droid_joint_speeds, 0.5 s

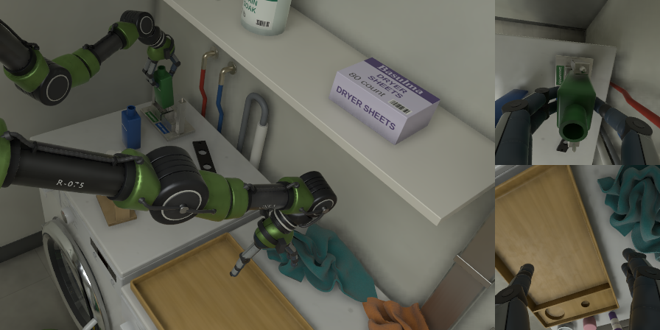R joints -5 55 20 3 -115 5, 661 -165 138, 0 0 -100, 100 0 0, 126, tips 0 -75 146, 12 74 147, -12 74 147. L joints 38 26 74 18 -57 155, 605 585 160, 11 4 -99, 95 29 12, 37, tips 0 25 144, 12 -29 146, -12 -29 146. Torso joints 776. Base. Camera 233 -753 1086, 36 65 -67, 92 -35 15

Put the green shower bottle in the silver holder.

[0.00, 0.00, 0.00, 0.00, 0.00, 0.00, 0.00, 0.000, 0.000, 0.000, 0.000, 0.000, 0.000, 0.000, 0.000, 0.000, -0.05, -0.01, -0.01, -0.14, 0.02, 0.03, 0.82, 0.000, 0.000, 0.000, 0.000, 0.000, 0.000, 0.000, 0.000, 0.000, 0.000, 0.000, 0.000, 0.000]
